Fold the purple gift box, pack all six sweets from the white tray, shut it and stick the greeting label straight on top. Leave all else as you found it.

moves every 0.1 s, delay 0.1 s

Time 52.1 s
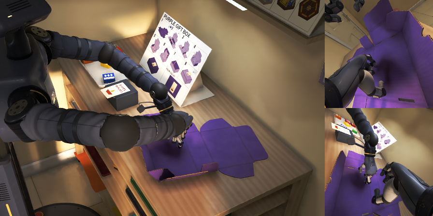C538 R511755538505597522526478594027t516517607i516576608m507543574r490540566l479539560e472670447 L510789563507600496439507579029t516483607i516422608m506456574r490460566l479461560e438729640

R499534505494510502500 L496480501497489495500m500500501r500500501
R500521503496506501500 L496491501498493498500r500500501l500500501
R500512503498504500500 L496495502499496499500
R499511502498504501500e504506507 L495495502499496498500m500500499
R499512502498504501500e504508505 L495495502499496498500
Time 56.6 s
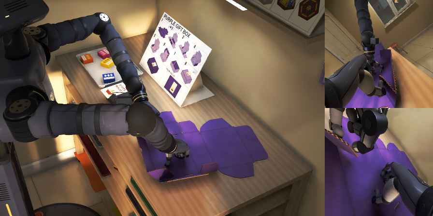C538 R511795543501600500559500581026t516518607i516575607m507543574r490540566l479539560e484686474 L486776558519588457464547580028t516482606i516423608m506456574r490460566l478461560e434704655

L506503500
L507504500t500501500
Rt504496501i498512504 L506504500
hold
hold
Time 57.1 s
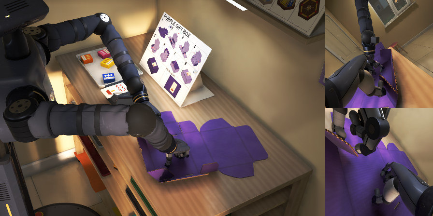C538 R511795543501600500559499581027t516518606i516575607m507543574r490540566l479539560e484686474 L487776558519588457464547580028t516483606i516423608m506456574r490460566l478461560e434704655

L513502506501500500500
Ri497512504 L524503513502499499500t501501500
L536503520502499499500
L544504525503498499500
L546505530506498499500
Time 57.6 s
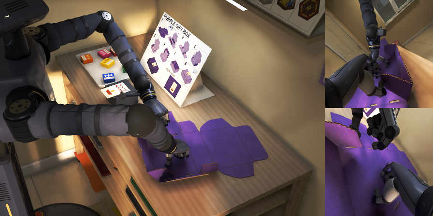C538 R511795543501600500559499581027t516518606i516576607m507543574r490540566l479539560e484686474 L497777564521589460464546581029t517483607i516423608m506456574r490460566l478461560e437701653

L543508533508498500500t499499500
Rt504495501i497512504 L538512537511497501500
L533515540514496502500e511488487
L530516542516496502500e509493489
L529517541516497502500e508498489
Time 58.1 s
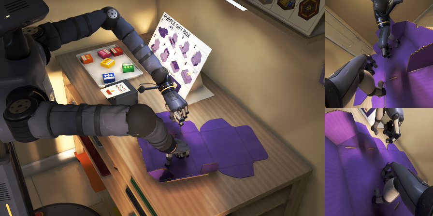C538 R511795543501600500559499581027t516518606i516577607m507543574r490540566l479539560e484686474 L516781583523595478459529586028t516482607i516423608m506456574r490460566l478461560e445693644

Ri497511505 L525519533513497502500e509504489
L520522524509498502500
L515524516506499501500e505516491
L511524510504499501500e502521495
L507520504e500520498
